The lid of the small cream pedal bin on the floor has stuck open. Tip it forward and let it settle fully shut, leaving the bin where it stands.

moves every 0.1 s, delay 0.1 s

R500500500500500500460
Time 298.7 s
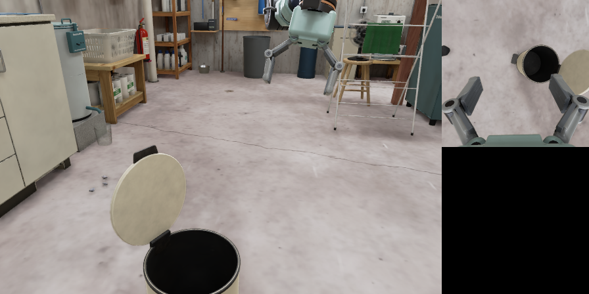C524 R533531389477591465406488532096e542500483

R495501504500502499460
R486502509499504498460
R475503516498507497460
R466504521497509496460
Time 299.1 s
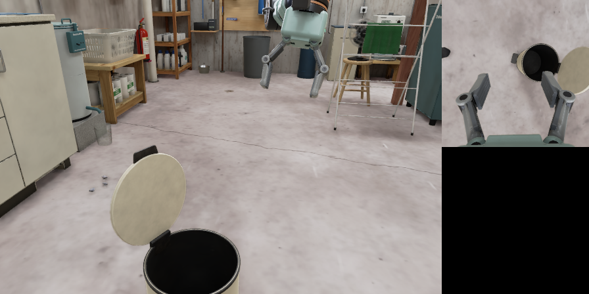C524 R529531392477591465407491536070e542501485

R459505525497511496460
R455507528498513496460
R453507529498514497466
R453508529498514498500
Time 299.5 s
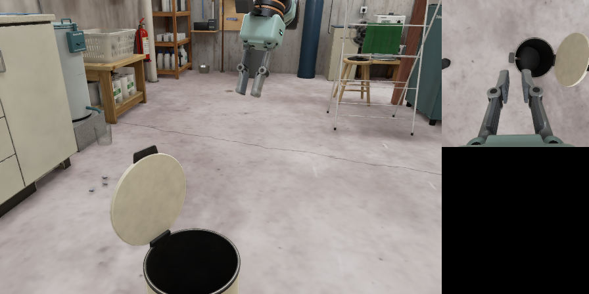C524 R511534403478591465415499552012e543501494

R453510530498515498500
R452511529499515498500
R453513528499515499500
R454514526499515499500
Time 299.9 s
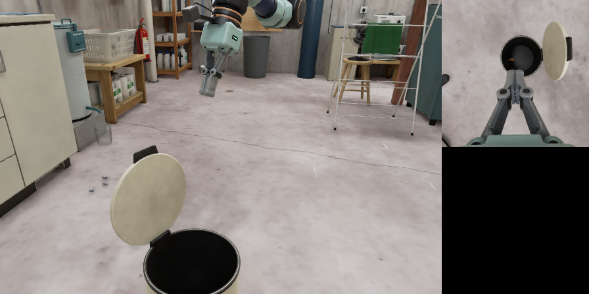C524 R490538415474591468428504569000e546500497

R454517527500515499500
R454520525500514500500
R455523523500514501500
R456527523500515501500
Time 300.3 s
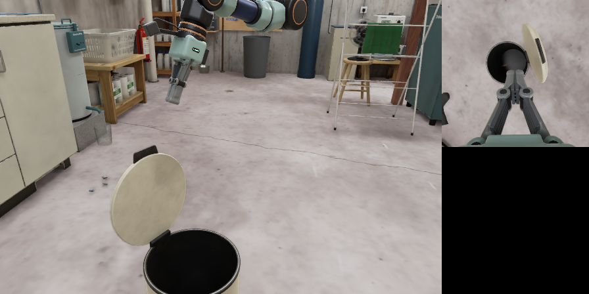C524 R471546426470591472444507582000e546501493

R458531520499515501500
R461535517498514501500
R465540513498513501500
R468545510498513500500
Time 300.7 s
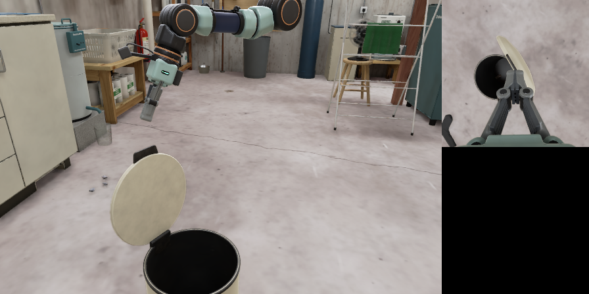C524 R453560435465591477462509592000e540501488

R475543505497512500500
R482541502497511500500
R489535500497509499500
R493524498498506499500
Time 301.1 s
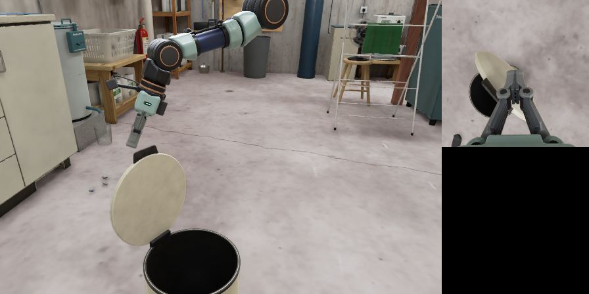C524 R443579437462590479479513597000e529499483

R496514498499503500500
R499506499
hold
hold
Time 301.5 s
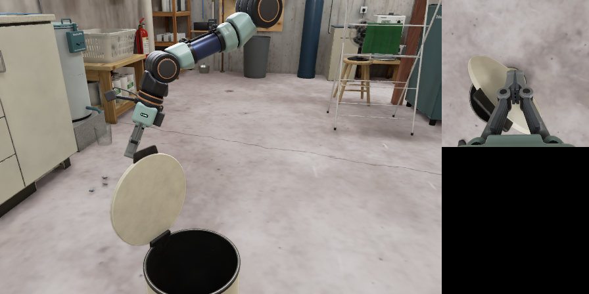C524 R442584436462590479483515597000e525498481

R501500499
R505504496
R510508492499500499500
R514510489
R515509488498500499500
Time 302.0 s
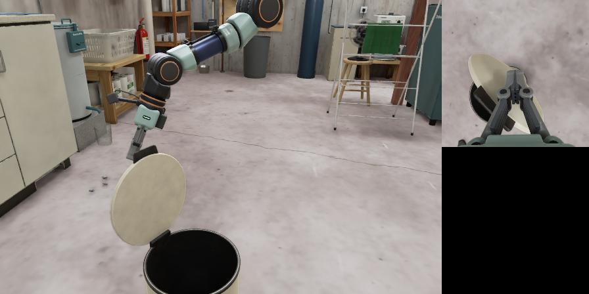C524 R444586435462590479483515597000e525498480

R518509486498499498500
R520507484498499498500
R523504481497499498500
R526501480497499498500
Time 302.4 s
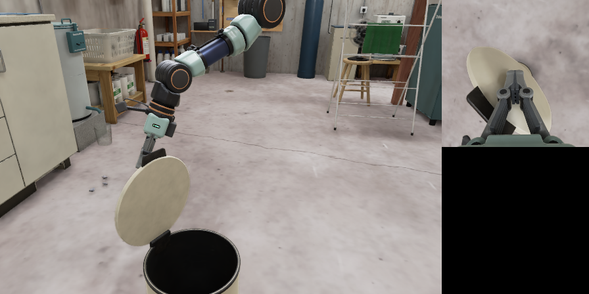C524 R451589429464590477483518597000e527499480

R527501480497498497500
R526503480497498497500
R525505479497499497500
R525507480497499497500
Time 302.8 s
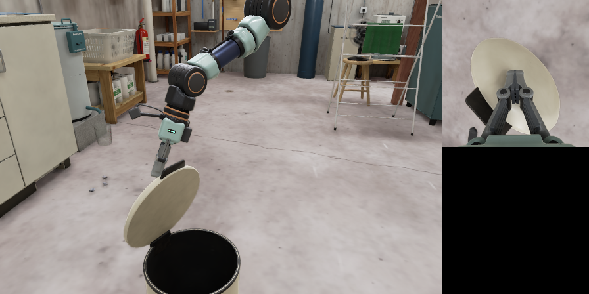C524 R462590420468591472481523596000e531499480

R525508481498499497500
R524509482498499497500
R520509483498499498500
R515508488498499498500
